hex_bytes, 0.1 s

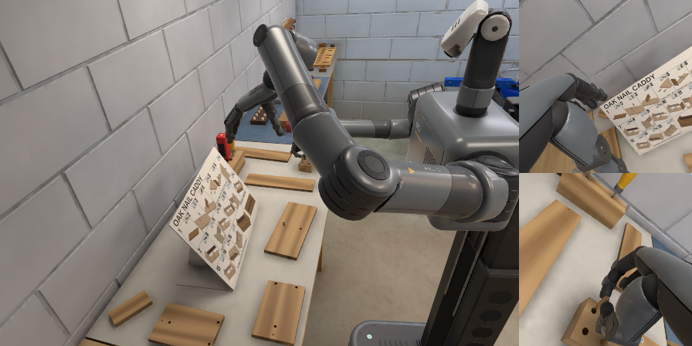R 120 825 1301, 0 100 0, -90 0 43, 0, tips 17 35 107, 25 54 109, 6 45 64, -14 43 57. L -43 402 766, 0 100 0, 99 0 -11, 96, tips 17 13 122, 29 -106 123, 6 -107 125, -18 -107 121. Base. Camera 892, -5 57 82, 100 8 0

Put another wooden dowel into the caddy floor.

8B87CE7DC7FE7FE75EFEF800800800800800800800800800800800800800800800800800800000800800800800800800800800800800800800800800800
